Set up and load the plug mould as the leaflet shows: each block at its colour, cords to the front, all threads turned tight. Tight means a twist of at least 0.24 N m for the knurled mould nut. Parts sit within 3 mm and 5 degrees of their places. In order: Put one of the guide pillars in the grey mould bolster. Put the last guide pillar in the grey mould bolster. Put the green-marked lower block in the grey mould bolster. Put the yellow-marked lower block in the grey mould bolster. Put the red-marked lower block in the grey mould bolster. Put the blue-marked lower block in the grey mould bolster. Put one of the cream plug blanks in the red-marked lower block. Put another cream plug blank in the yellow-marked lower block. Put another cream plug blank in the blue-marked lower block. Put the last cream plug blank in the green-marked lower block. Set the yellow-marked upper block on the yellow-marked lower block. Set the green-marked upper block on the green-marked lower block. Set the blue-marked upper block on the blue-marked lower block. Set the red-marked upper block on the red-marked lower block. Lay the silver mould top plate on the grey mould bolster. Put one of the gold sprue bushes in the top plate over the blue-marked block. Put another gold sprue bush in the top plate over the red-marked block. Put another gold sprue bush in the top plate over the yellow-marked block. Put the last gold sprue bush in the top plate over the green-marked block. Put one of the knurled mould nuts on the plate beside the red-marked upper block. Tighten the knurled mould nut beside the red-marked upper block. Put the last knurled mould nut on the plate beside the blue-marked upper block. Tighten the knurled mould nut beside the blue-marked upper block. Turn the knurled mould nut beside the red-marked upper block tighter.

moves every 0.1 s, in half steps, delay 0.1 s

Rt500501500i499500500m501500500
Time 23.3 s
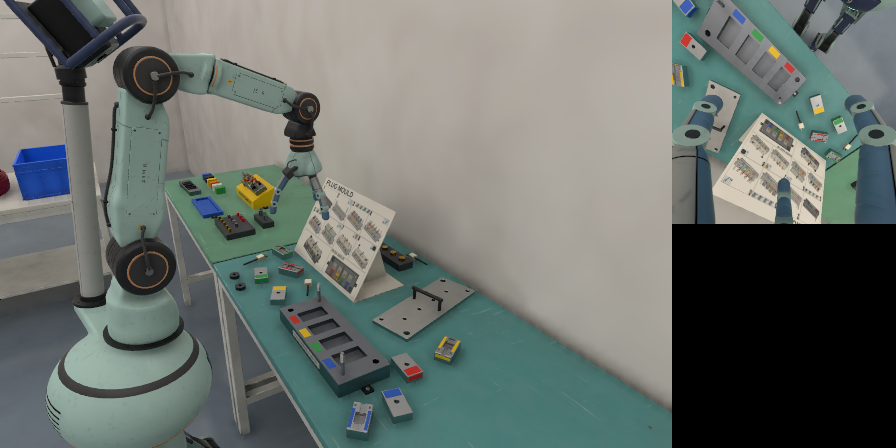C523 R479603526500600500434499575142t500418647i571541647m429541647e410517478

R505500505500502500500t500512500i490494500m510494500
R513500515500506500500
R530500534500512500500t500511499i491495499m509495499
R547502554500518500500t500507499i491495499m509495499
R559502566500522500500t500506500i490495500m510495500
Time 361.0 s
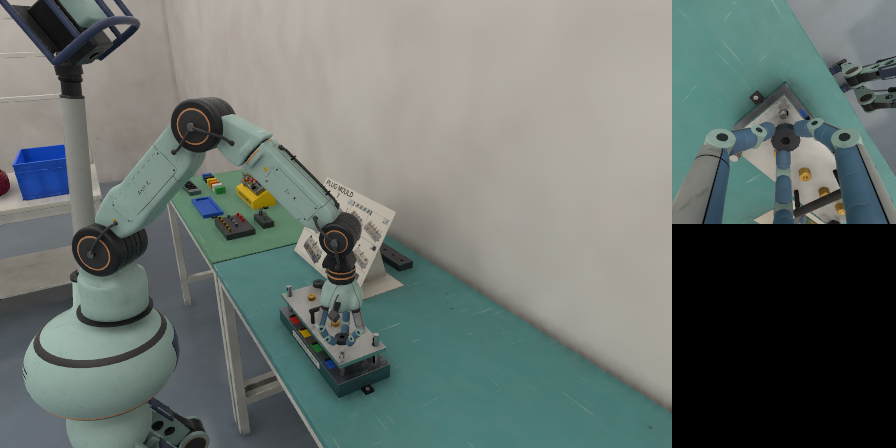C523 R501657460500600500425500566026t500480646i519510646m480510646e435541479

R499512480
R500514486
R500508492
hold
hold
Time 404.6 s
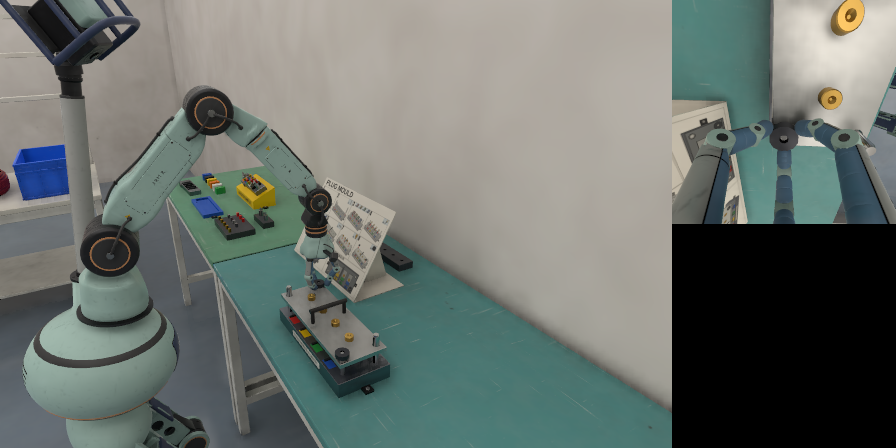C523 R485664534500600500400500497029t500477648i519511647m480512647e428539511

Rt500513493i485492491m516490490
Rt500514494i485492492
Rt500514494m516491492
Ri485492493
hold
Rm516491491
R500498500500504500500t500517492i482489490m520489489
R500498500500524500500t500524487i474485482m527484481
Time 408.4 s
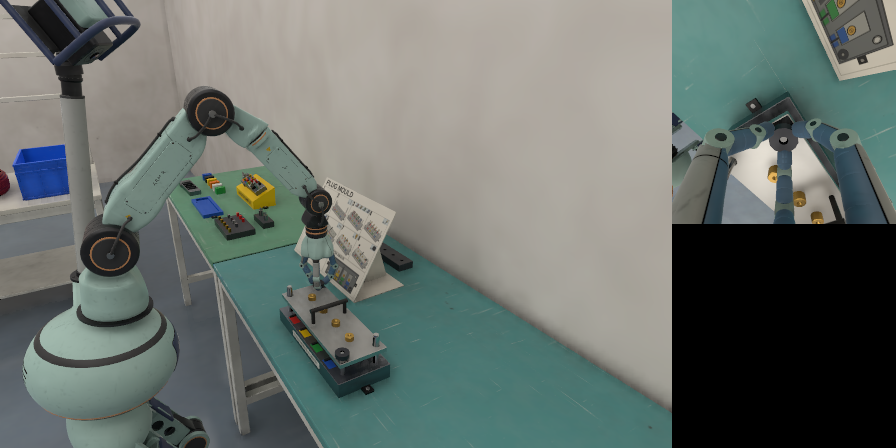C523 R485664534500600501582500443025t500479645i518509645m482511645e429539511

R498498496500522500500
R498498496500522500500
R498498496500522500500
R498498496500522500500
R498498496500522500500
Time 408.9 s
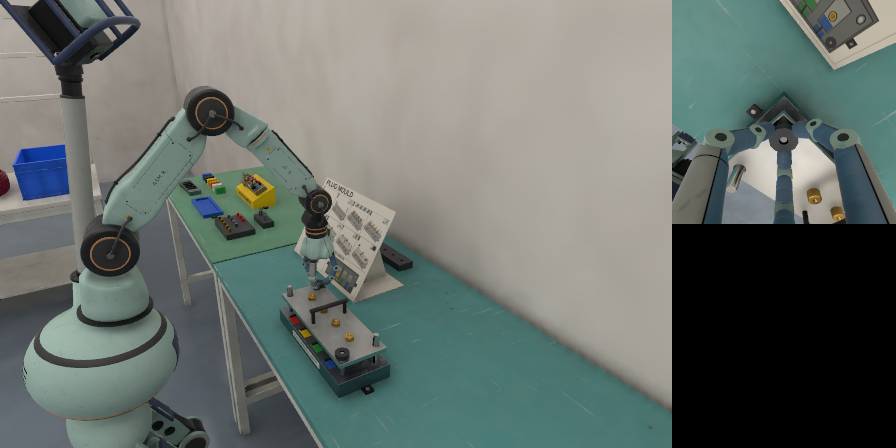C523 R485664534500600501569500427025t500479645i518509645m482511645e429539511

R498498496500522500500i469493482m525475478
R498498498500522502500
R498498498498522502500
R498498496498524500500
R498498496500522500500
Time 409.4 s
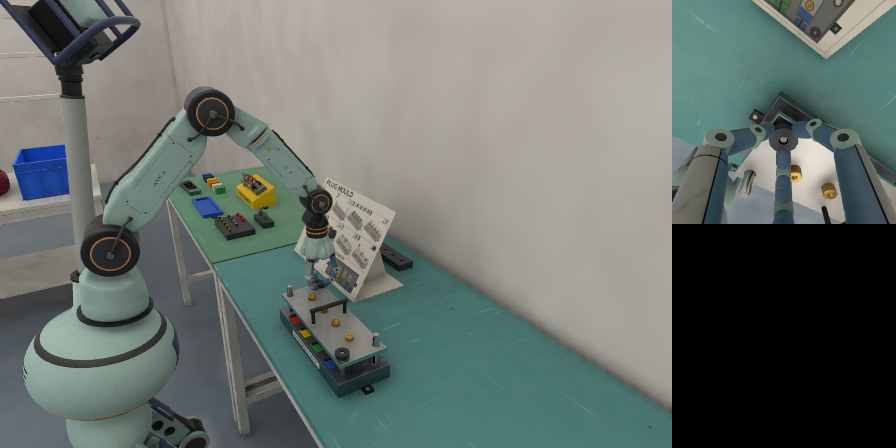C523 R485664534500600500552500415025t500479645i517509645m481510645e429539511

R500500500500490500500
hold
Rt500522488i471493482m527478479
hold
Ri472492483m529480479
R498500498500508500500
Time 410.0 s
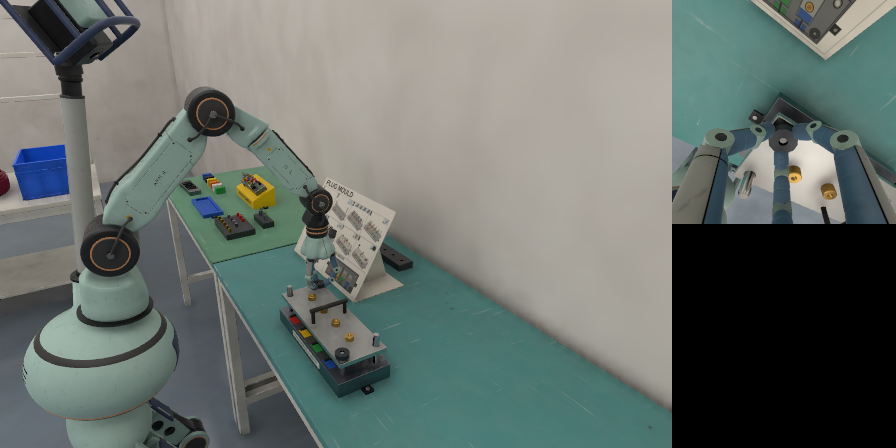C523 R486664534500600500554500416025t500480645i516511645m479508645e429539511

R498500498500518500500
R498498498500524500500
R498498498500528500500
R498500498500528500500i472491483m530480478
R498500498500528500500
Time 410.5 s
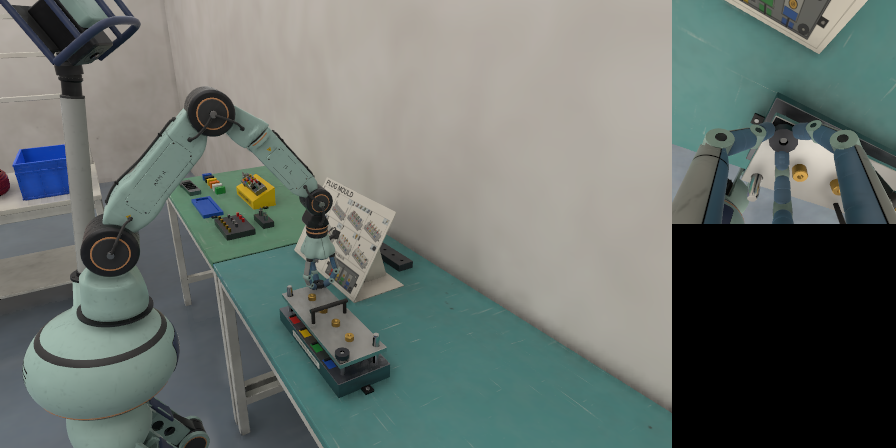C523 R486664534500600500540500409025t500480645i516510645m479509645e429539511

R498498498500528500500
R498498500500526500500
R498500500500528500500
R498500500500528500500t500521489m529477477
R498498500500528500500i469495482m528476476
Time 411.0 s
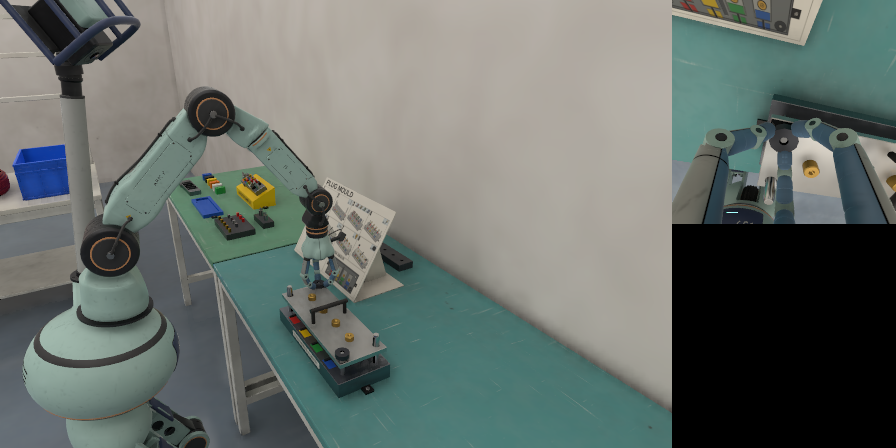C523 R486664534500600500517500401025t500480645i518507645m482512645e429539511

R498498500500528500500
R498500500500524500500i468498482m526473477
R498498500500516500500i467500482m524472478
R500498500500512500500
R500498500500512500500i467502483m522471479
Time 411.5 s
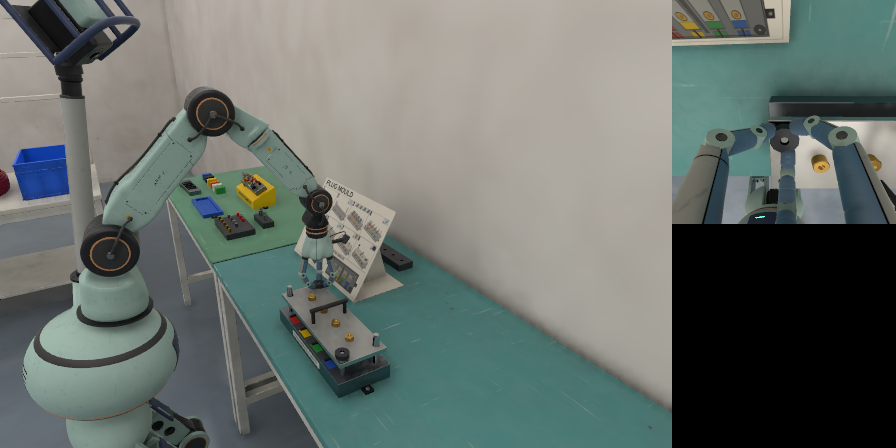C523 R485664534500600500496500400025t500481645i520505645m484515645e429539511

R500500500500500500500
Ri466504483m522469479
Rm522468478
hold
Ri466505483m521467478
Rt500518491i468502484m523471479
Rt500508497i485502495m512486493
Rt500499500i501500500m500500501
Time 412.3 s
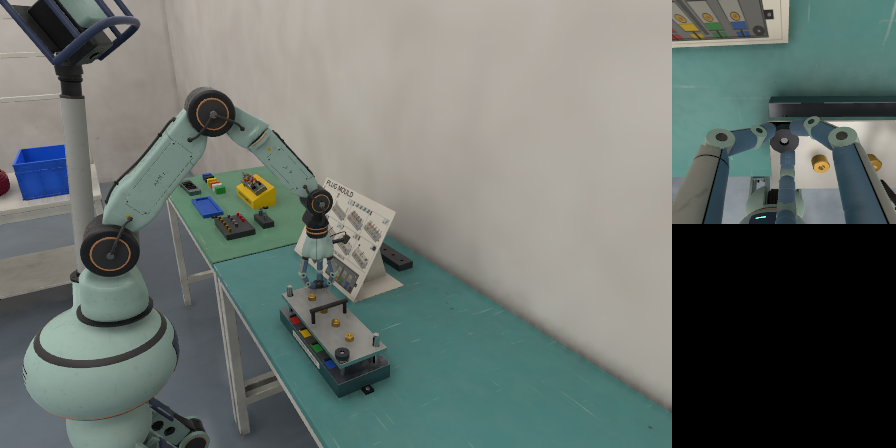C523 R486664534500600500496500400025t500481645i519505645m483515645e429540511

Rt500497500i502501500m498501500
Rt500496500i503503500m496501500
Rt500493501i505507501m493500500
Rt500493501i506508501m492500500
Ri504508501m494499501
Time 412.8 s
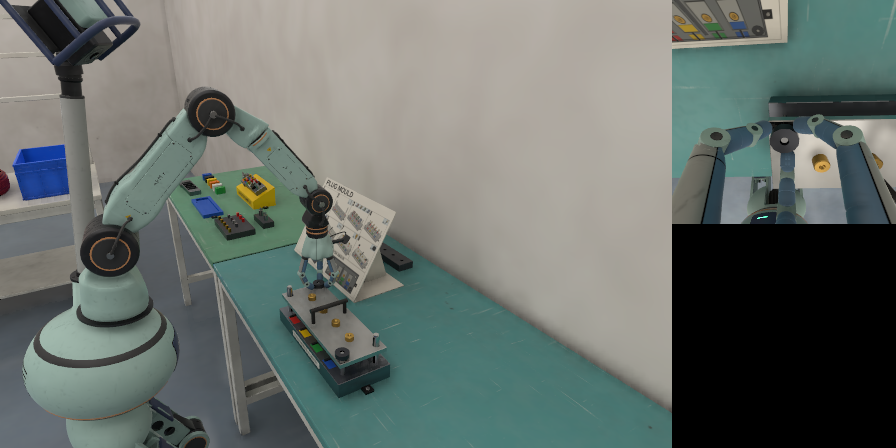C523 R486664534500600500495500400036t500474646i524509645m479517646e429540511

Ri501505501m497498501
hold
hold
R500484500t500490500i507505500m492504500
R498466500t500481501i515509500m484509500
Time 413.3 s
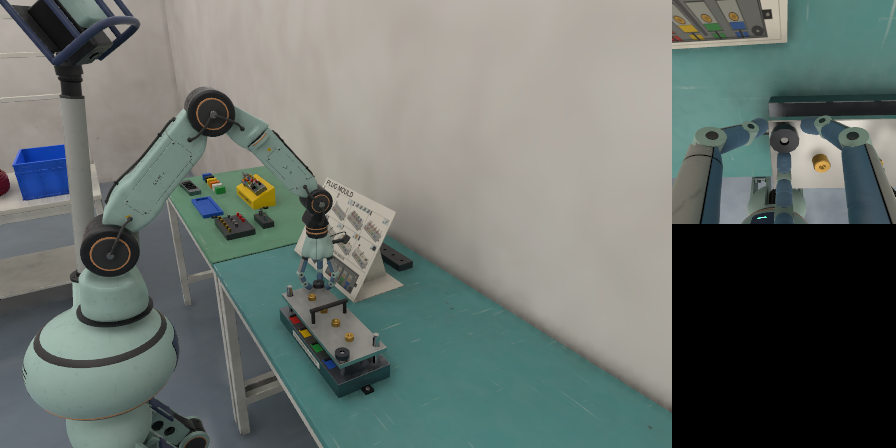C523 R485664534500600500495500400044t500471646i526515647m474515647e429540511

R490446496
R482428490t500490500
R472408483
R461396479i502501500
R461408479
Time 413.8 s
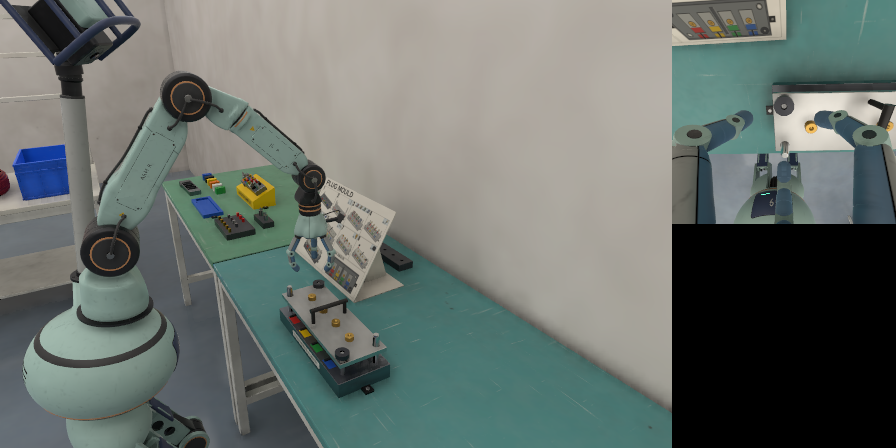C523 R481644532500600500495500400079t500452647i541524647m459524647e418530507

R470428483
R482462490
R490488494
hold
hold
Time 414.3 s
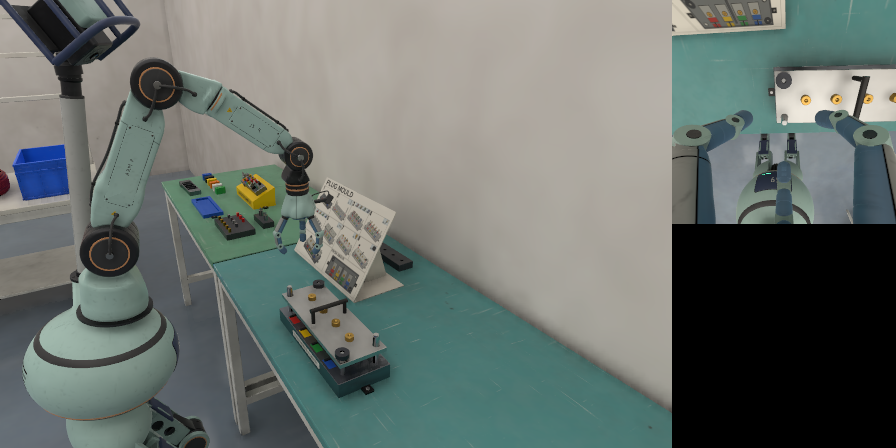C523 R474632528500600500495500400080t500452647i541524647m458524647e406523502

hold
hold
hold
hold
hold
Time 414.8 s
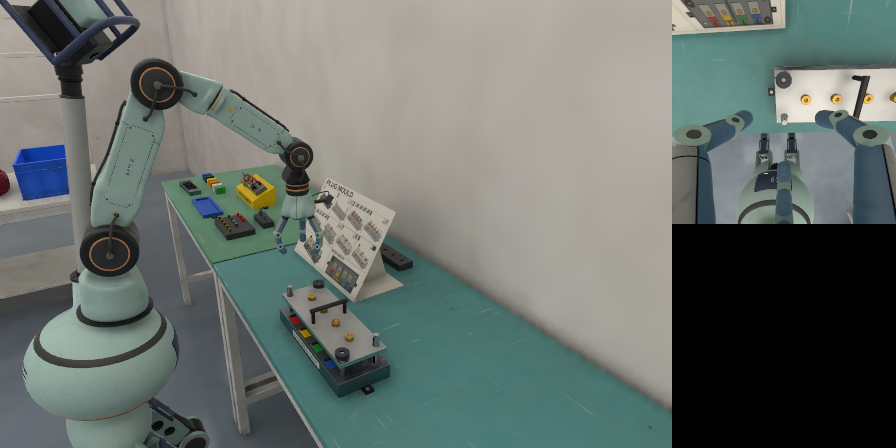C523 R475632528500600500495500400080t500452647i541524647m458524647e406523502

hold
hold
hold
hold
hold
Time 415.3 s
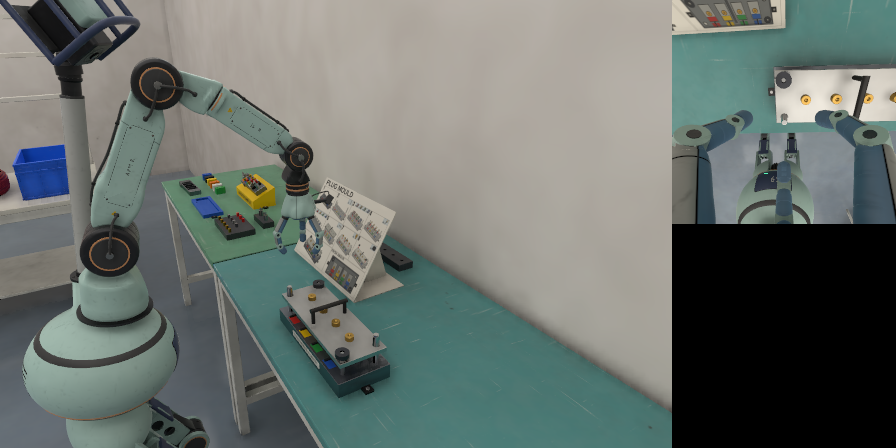C523 R475632528500600500495500400080t500452647i541524647m458524647e406523502

done
